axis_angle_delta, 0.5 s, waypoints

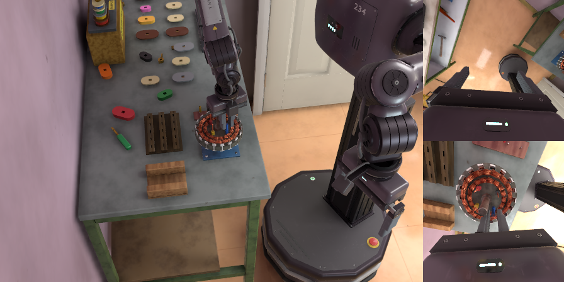R 385 -164 124, 0 0 -100, -99 12 0, 16. L 460 408 468, 0 0 -100, 0 -100 0, 110. Base. Camera 952 705 1269, -33 -56 -76, -85 53 -3

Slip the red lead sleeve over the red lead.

right position: -0.2 -0.1 1.3
left position: 0.0 0.0 0.0
base: 0.0 0.0 0.0
